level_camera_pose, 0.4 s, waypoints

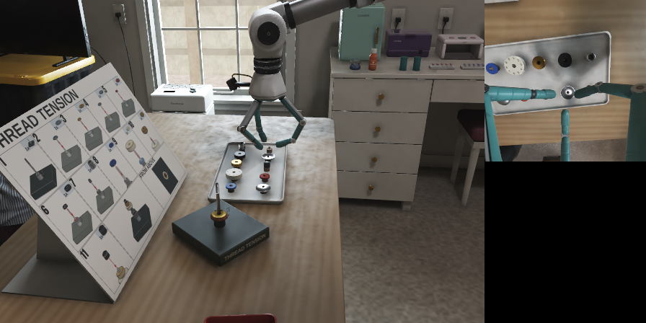R 46 467 968, 0 100 1, 69 0 73, 38, tips 0 -25 167, 21 12 167, -22 13 168. Base. Camera 494, -1 45 89, 100 3 0
R512617492500600501569500573038t500500500i500500500m500500500 B500500500

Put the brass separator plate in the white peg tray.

R499602457500600500571500570037t500501499
